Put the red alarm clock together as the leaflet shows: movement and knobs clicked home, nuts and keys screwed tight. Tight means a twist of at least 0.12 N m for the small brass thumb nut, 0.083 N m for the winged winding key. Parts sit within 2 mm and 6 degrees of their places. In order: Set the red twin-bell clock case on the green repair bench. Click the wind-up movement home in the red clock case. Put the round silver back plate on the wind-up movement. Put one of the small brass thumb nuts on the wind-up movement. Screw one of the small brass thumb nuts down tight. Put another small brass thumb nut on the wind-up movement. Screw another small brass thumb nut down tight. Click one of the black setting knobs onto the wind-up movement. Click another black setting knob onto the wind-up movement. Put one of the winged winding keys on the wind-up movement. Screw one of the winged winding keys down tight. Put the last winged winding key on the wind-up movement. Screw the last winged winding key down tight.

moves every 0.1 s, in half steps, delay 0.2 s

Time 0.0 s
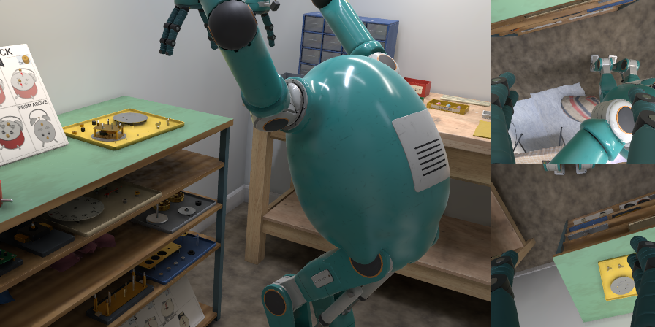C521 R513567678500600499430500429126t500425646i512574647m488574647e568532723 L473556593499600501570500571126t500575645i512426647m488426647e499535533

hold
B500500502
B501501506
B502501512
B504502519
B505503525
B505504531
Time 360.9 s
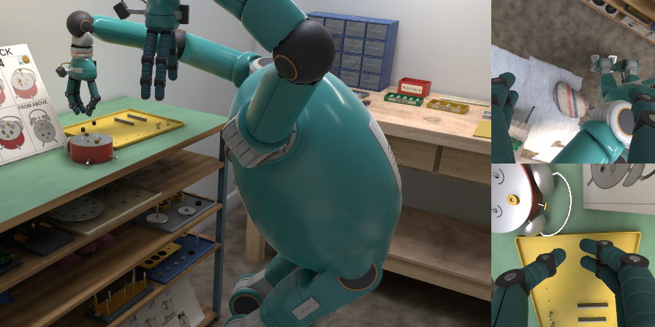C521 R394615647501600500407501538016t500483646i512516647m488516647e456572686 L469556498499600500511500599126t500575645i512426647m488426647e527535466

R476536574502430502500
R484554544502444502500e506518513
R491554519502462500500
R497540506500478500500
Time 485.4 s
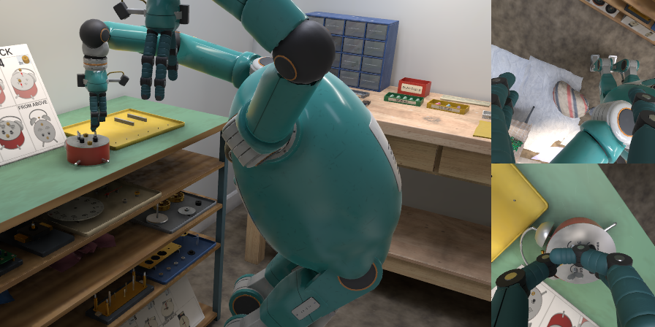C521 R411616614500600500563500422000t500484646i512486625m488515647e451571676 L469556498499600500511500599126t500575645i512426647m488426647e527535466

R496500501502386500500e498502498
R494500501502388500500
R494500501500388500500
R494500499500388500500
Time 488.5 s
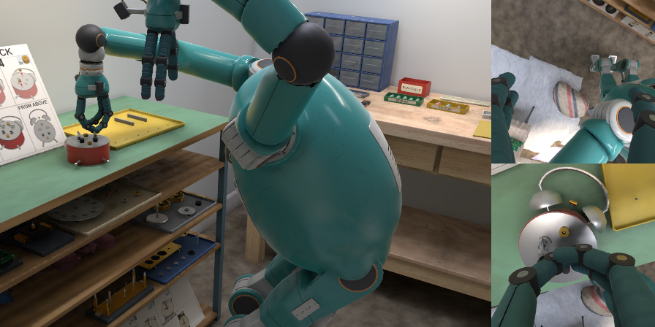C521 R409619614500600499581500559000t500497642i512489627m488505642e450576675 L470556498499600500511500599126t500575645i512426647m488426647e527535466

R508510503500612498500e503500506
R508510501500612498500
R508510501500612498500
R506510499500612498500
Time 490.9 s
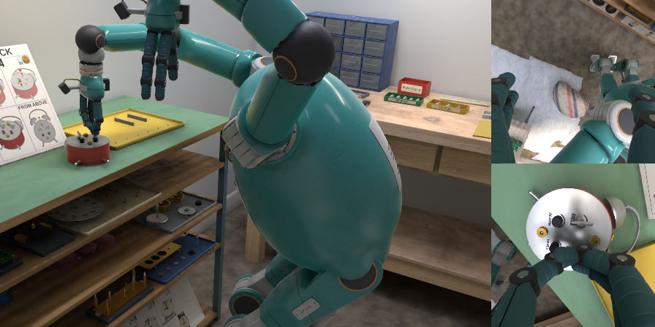C521 R409619612500600500468500595000t500498642i512489627m488505642e451566674 L470556498499600500511500599126t500575645i512426647m488426647e527535466

R499502506500604500500
R499500504500568500500
hold
R500500500500504500500
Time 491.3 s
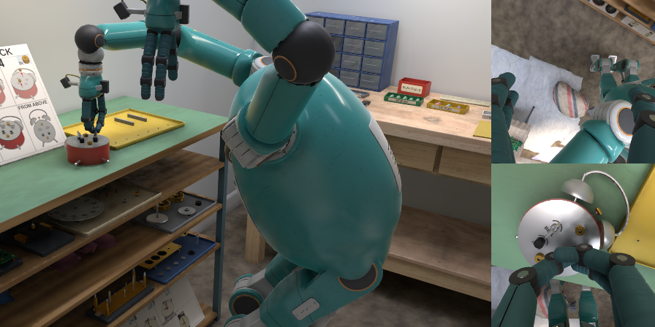C521 R409619613500600500528500596000t500498642i512489627m488505642e452564674 L469556498499600500511500599126t500575645i512426647m488426647e527535466

hold
Rt500489505m500508502
Rt500489503m500510503
Rt500491502m500512504
R500502500t500493500m500511504
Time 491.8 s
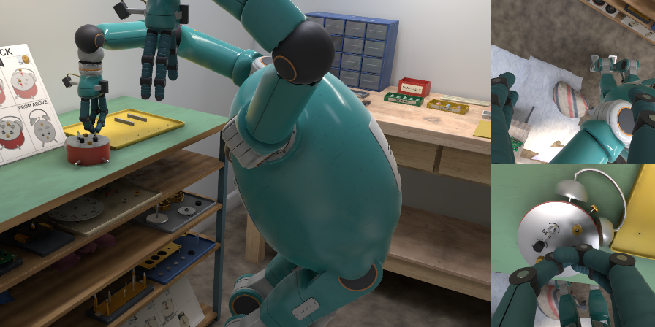C521 R409619613500600500528500596000t500492645i512488626m488508643e452564674 L469556498499600500511500599126t500575645i512426647m488426647e527535466

Rt500496499m500504502
Rt500498499m500500501
Rt500501498
Rt500501500m500498500
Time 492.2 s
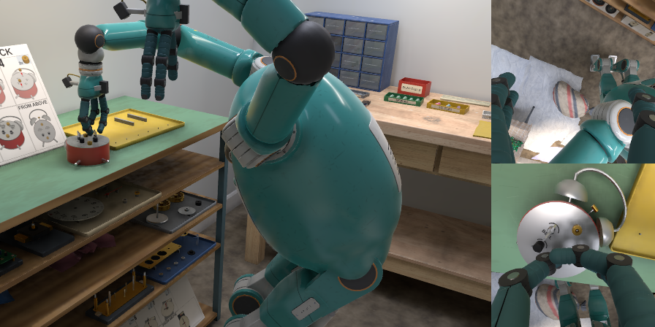C521 R409619613500600500528500596000t500486644i512486624m488517647e452564674 L469556498499600500511500599126t500575645i512426647m488426647e527535466

Rt500499501
Rm500499500
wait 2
R500488500
R500478500500492500500
R500480498500454500500
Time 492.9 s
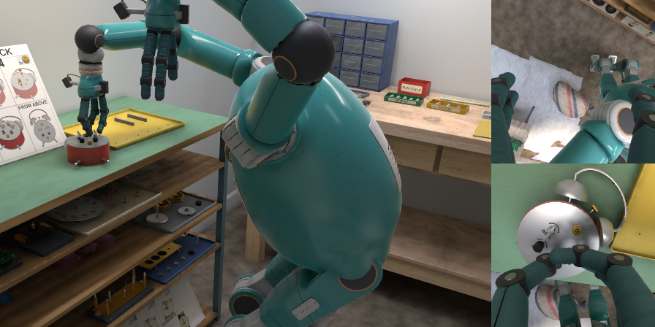C521 R409618613500600500528500596000t500484645i512486624m488515647e452564674 L469556498499600500511500599126t500575645i512426647m488426647e527535466

R500492498500412500500
R501498496500392500500e496508497
R503500496502388500500
R503500494502388500500
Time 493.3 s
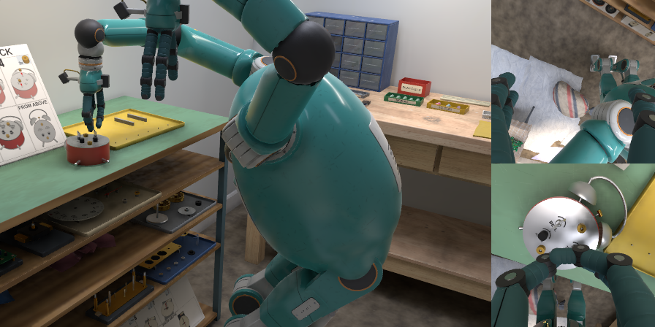C521 R409616613500600500474500597000t500483645i512486624m488515647e451564674 L469556498499600500511500599126t500575645i512426647m488426647e527535466

R505502495500388500500e498508500
R504500497500386500500
R504498499500386500500
R504500499502388500500
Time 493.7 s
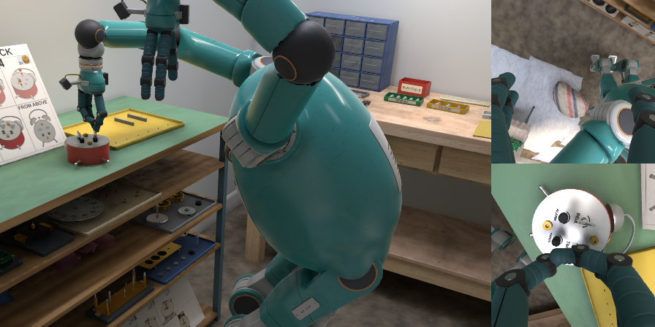C521 R410616612500600500411500545000t500483646i512486624m488515647e451566674 L469556498499600500511500599126t500575645i512426647m488426647e527535466

R504502501502388500500e500506502
R506502501500388498500
R506498503500388498500
R506500503500388500500
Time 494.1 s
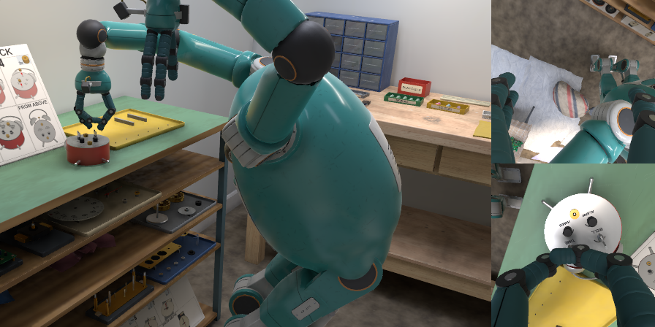C521 R410616612500600500403500474000t500483646i512486624m488515647e450568674 L469556498499600500511500599126t500575645i512426647m488426647e527535466

R503500504500388500500e501508506
R501500506502388500500
R501500504502388500500
R501502504500388500500e499508504
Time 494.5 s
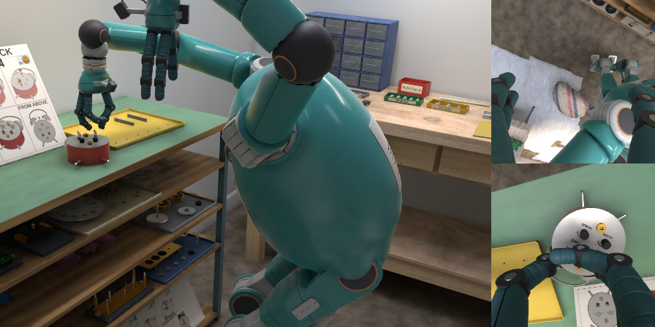C521 R411615613500600500464500407000t500483646i512486624m488515647e450570675 L469556498499600500511500599126t500575645i512426647m488426647e527535466

R499500506500386500500
R499498506500388500500
R497500506502388500500e500506502
R496502503502388500500
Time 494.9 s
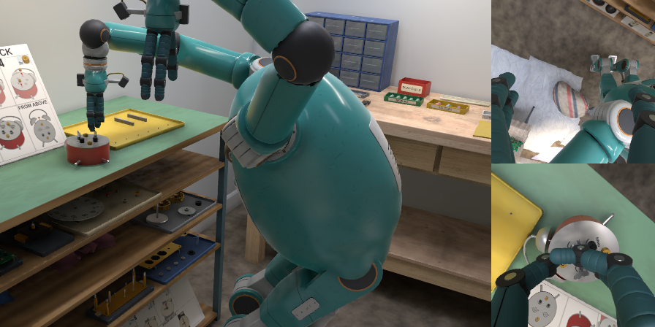C521 R411616614500600499545500411000t500483646i512486624m488515647e450573676 L469556498499600500511500599126t500575645i512426647m488426647e527535466

R496500503502386500500e498504498
R496500501500386498500
R494500501500388498500e499498496
R494502499500388500500e502484500
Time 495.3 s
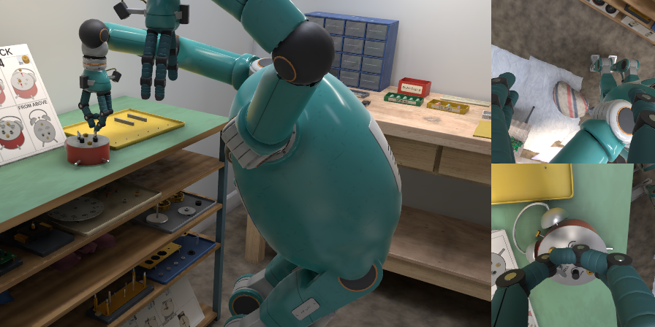C521 R411616615500600500597500474000t500483646i512486624m488515647e450574675 L470556498499600500511500599126t500575645i512426647m488426647e527535466

R494500499500388502500
R496500499502386500500e497498494
R496500497500394500500
R498510498500434500500
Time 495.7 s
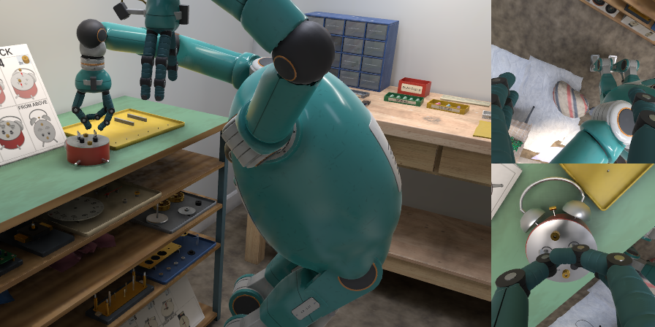C521 R409616615500600500584500554000t500483646i512486624m488515647e450572675 L469556498499600500511500599126t500575645i512426647m488426647e527535466

R500518500500476500500
R500516500
R500512500
hold
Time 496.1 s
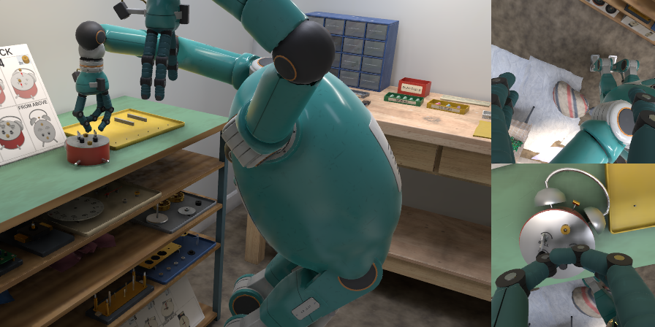C521 R409618614500600500564500577000t500483646i512486624m488515647e450574675 L469556498499600500511500599126t500575645i512426647m488426647e527535466

hold
hold
Rt500515494m500488495
Rt500516493
Rt500516493m500488495
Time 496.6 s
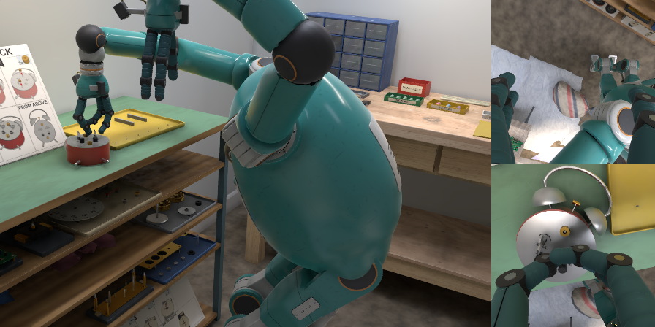C521 R409619614500600500564500576000t500484645i512486624m488515647e450575675 L469556498499600500511500599126t500575645i512426647m488426647e527535466

Rt500514493m500489494
Rt500513494m500489494
Rt500513494
Rt500513494
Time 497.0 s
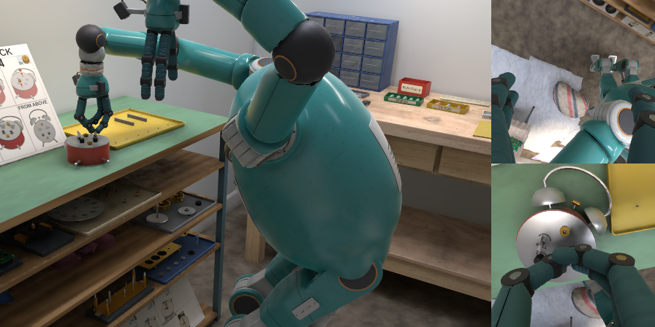C521 R409619614500600500564500576000t500494642i512488625m488504642e450575675 L469556498499600500511500599126t500575645i512426647m488426647e527535466

hold
hold
Rt500511494
Rt500510494
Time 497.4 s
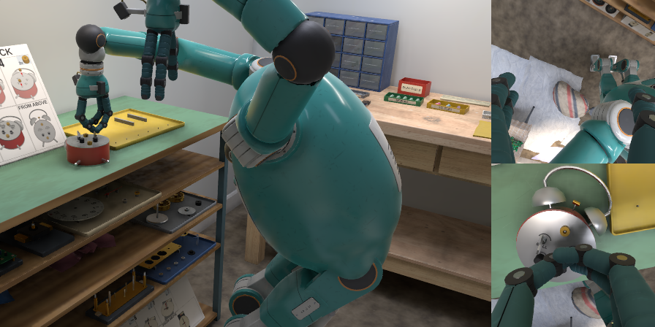C521 R409619614500600500564500576000t500496642i512489626m488503642e450575675 L469556498499600500511500599126t500575645i512426647m488426647e527535466

Rt500511494
Rt500514493
R500504500500506500500
R500508500500518500500
R502510502500554500500
R503510504500592500500m500489495e503496506
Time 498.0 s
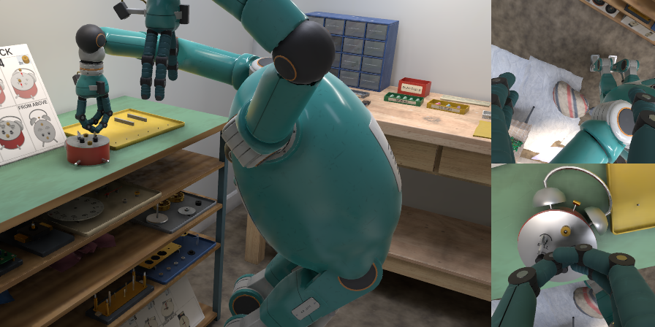C521 R409619614500600500572501569000t500497642i512489627m488504642e450575675 L470556498499600500511500599126t500575645i512426647m488426647e527535466

R503510504500612498500e502492502
R506510503500616498500e502494502
R506510501500616500500e503498506
R506510501500616500500e502496502
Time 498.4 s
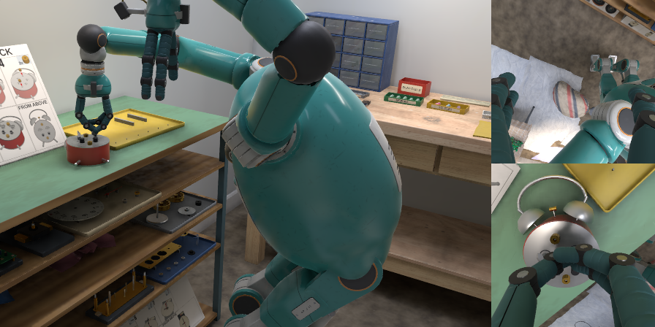C521 R410619615499600500600501495000t500498642i512489627m488505642e450573676 L470556498499600500511500599126t500575645i512426647m488426647e527535466

R506512499500616498500e500498500
R506514497500614498500e500498500
R507516495498616500500e500498502
R505516495498608500500
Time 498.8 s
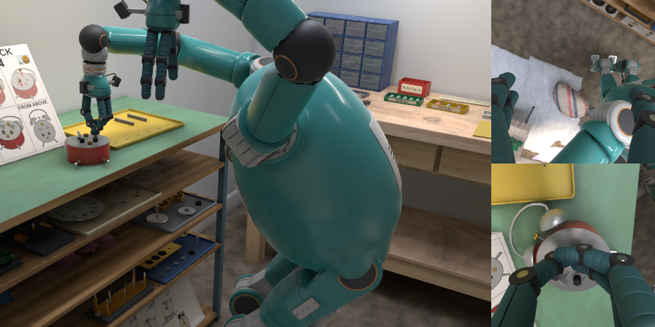C521 R411619614499600500562501422000t500498642i512489627m488505642e451572677 L470556498499600500511500599126t500575645i512426647m488426647e527535466

R503518496500570498500
hold
R500516498
hold
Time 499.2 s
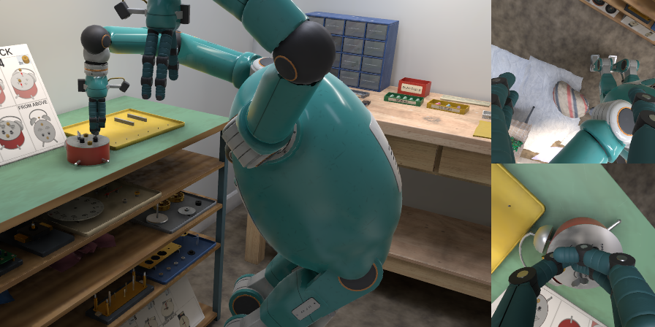C521 R411619614499600500525501403000t500498642i512489627m488505642e451571677 L470556498499600500511500599126t500575645i512426647m488426647e527535466

R500516498500506498500
R501516496498532498500
R503516494498560498500
R501516494500572498500t500509495
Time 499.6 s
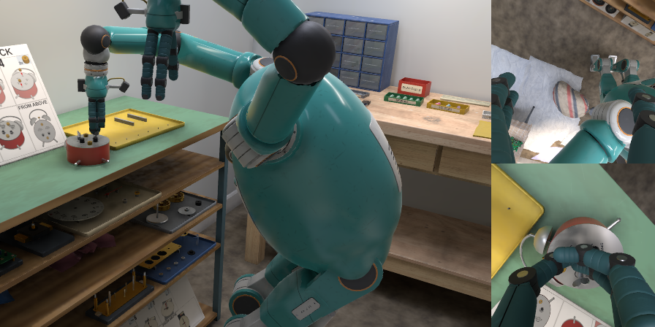C521 R411619614499600500510500401000t500497642i512489627m488505642e451571677 L470556498499600500511500599126t500575645i512426647m488426647e527535466

R501516494500570498500e499494494
R501514496500546498500t500510495e499496496
R500514498
hold
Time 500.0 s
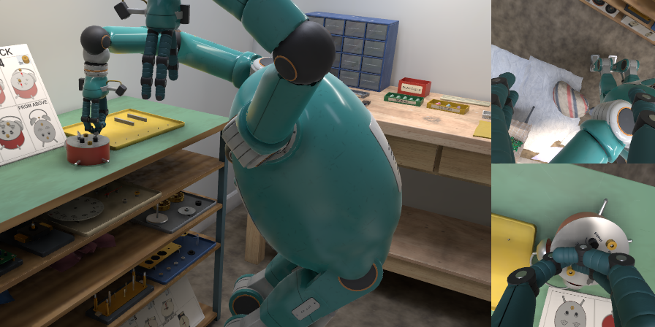C521 R412619613499600500471500404000t500496642i512488627m488505642e451569676 L470556498499600500511500599126t500575645i512426647m488426647e527535466

hold
R501514496498532498500
R499514496498562498500
R499514496500574498500
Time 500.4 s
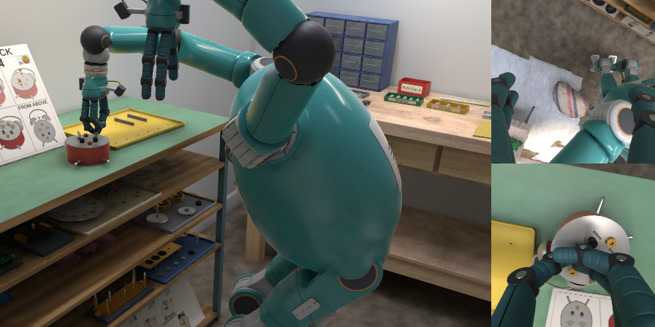C521 R412619613499600500462500407000t500496642i512488627m488506642e451569676 L470556498499600500511500599126t500575645i512426647m488426647e527535466

R499516494500572498500
R499516496500546498500
hold
R498516498500504498500
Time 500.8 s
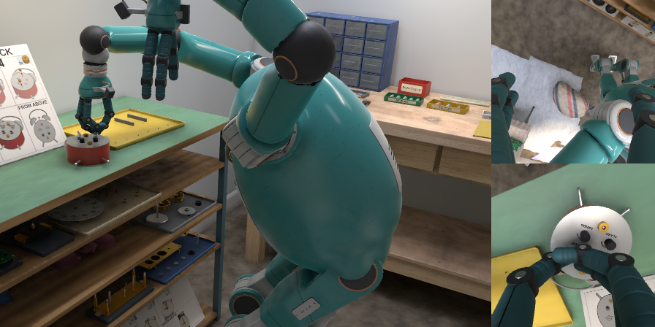C521 R411619613499600500425500434000t500494643i512488626m488508643e451569675 L470556498499600500511500599126t500575645i512426647m488426647e527535466

hold
R498516498498498498500
R500516498498480498500e500500500
R500516500500464498500
R500508500500468498500
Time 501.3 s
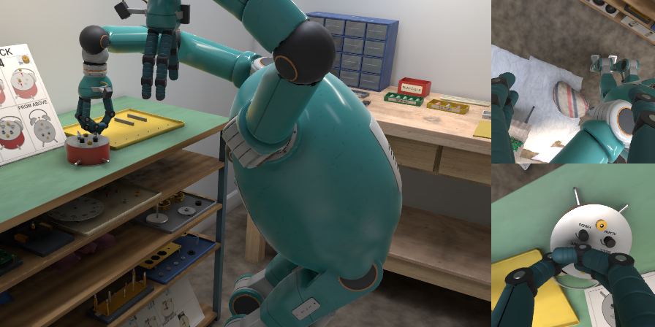C521 R411619613500600500426500433000t500494643i512488626m488508643e451568675 L470556498499600500511500599126t500575645i512426647m488426647e527535466

R500502498500480498500
R500502498
hold
hold
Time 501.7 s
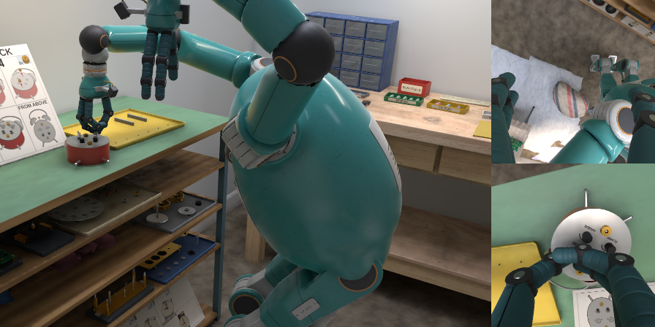C521 R411619613500600500441500419000t500495643i512488626m488506643e451568675 L470556498499600500511500599126t500575645i512426647m488426647e527535466

Rt500494501m500507501
Rt500493500m500508502
Rt500493500m500509502
Rt500492500m500510503
Rt500497500m500504502
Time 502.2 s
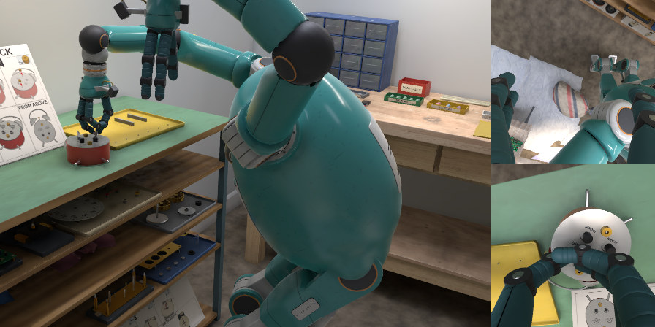C521 R412619613500600500441500419000t500490644i512487625m488512644e451569675 L469556498499600500511500599126t500575645i512426647m488426647e527535466

Rt500499500m500500501
Rt500502499
hold
Rt500502500
Rt500500501
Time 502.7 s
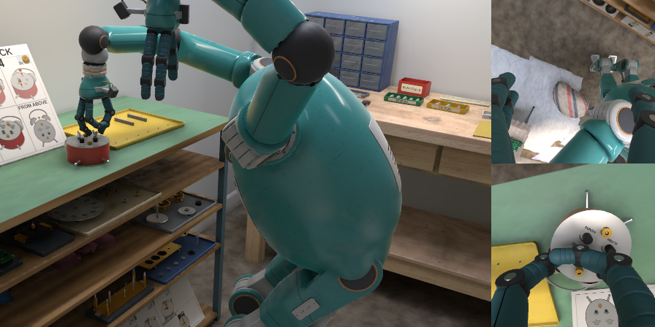C521 R412620612500600500441500419000t500486644i512486624m488515646e451569675 L469556498499600500511500599126t500575645i512426647m488426647e527535466

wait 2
R500482500t500495501i500525519m500504501
R502460502t500487501i500533520m500512501
R511442508t500478501i500541518m500520500
R524436515t500480500i500536508m500519500
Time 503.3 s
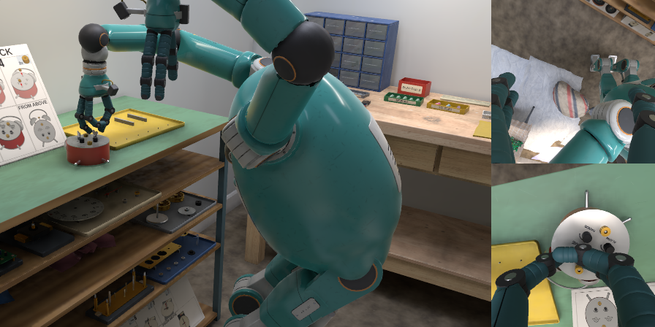C521 R412615613500600500441500419012t500481645i512502639m488519647e451567675 L469556498499600500511500599126t500575645i512426647m488426647e527535466

R539432527
R548432534m500507500
R550438535500500500500e534464537
R544450530e534460531
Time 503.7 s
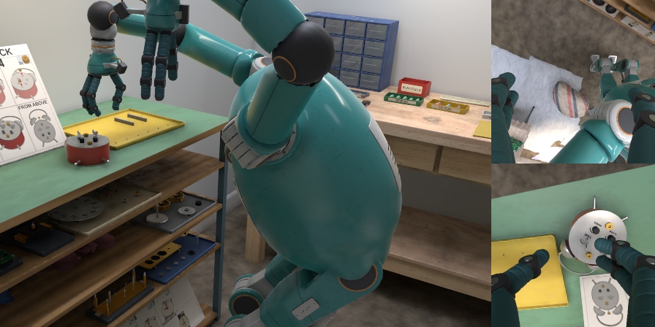C521 R420599619500600500441500419058t500462645i512537647m488537647e456560680 L469556498499600500511500599126t500575645i512426647m488426647e527535466

R535462525e531464524
R524474517e522478517
R511486508e511488508
R504496503
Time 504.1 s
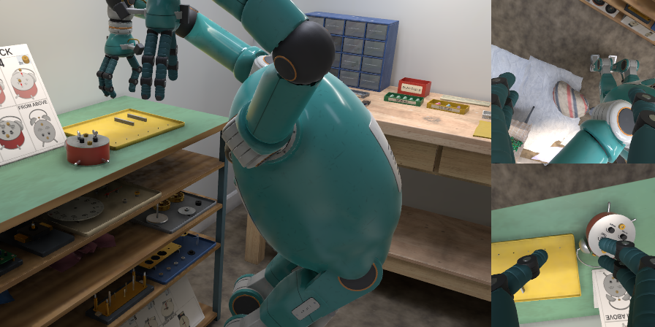C521 R427592623500600500441500419059t500461645i512537647m488538647e462553686 L470556498499600500511500599126t500575645i512426647m488426647e527535466

hold
hold
hold
hold
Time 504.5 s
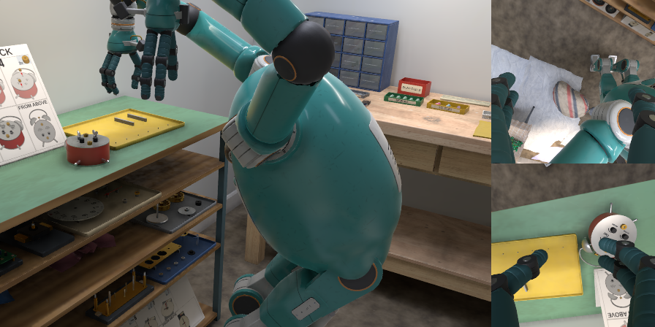C521 R427591623500600500441500419059t500461645i512537647m488538647e463553686 L469556498499600500511500599126t500575645i512426647m488426647e527535466

hold
hold
hold
hold
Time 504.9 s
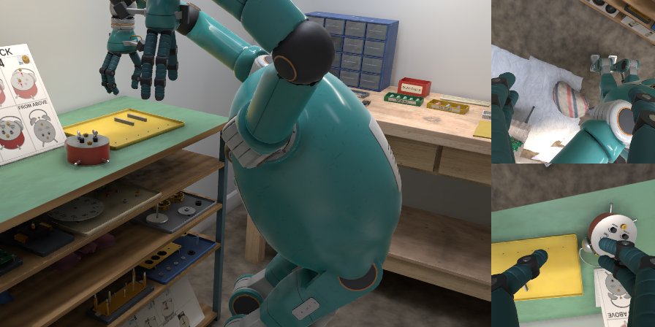C521 R427591623500600500441500419059t500461645i512537647m488538647e463553686 L469556498499600500511500599126t500575645i512426647m488426647e527535466

hold
hold
hold
hold
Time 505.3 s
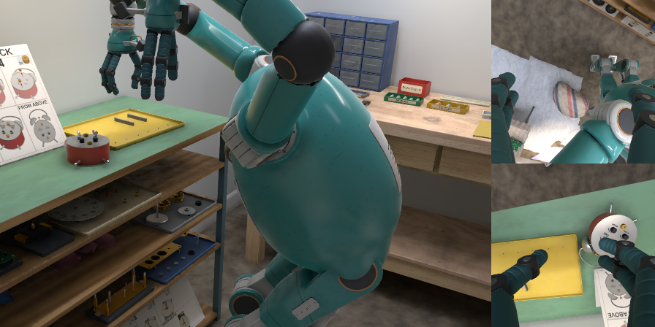C521 R427591623500600500441500419059t500461645i512537647m488538647e463553686 L469556498499600500511500599126t500575645i512426647m488426647e527535466

done
